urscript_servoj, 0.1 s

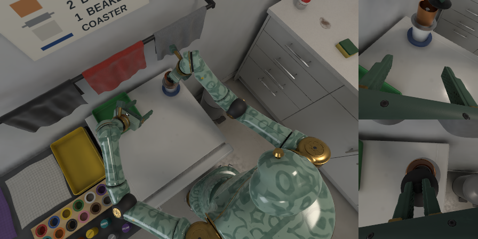R joints 84 -11 -17 64 141 137 137, 692 -49 1026, 43 13 -89, 28 -96 0, 14. L joints 75 38 -39 84 119 -86 -10, 644 154 1009, 31 -76 -57, -93 -38 1, 80. Torso joints 230. Base. Camera 299 198 1795, 25 -18 -95, -57 -82 0
servoj([1.4627, -0.1849, -0.3045, 1.1257, 2.4555, 2.3931, 2.3997]) # right
rq_move(221) # right
servoj([1.3109, 0.6573, -0.6832, 1.4640, 2.0841, -1.5029, -0.1786]) # left
rq_move(69) # left
set_torso([0.230])
set_base([0.000, 0.000, 0.0000])

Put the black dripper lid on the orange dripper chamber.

servoj([1.5037, -0.2341, -0.2246, 0.9848, 2.4647, 2.2366, 2.4551]) # right
rq_move(228) # right
servoj([1.3102, 0.6568, -0.6830, 1.4625, 2.0849, -1.5030, -0.1803]) # left
set_base([0.000, 0.000, 0.0001])
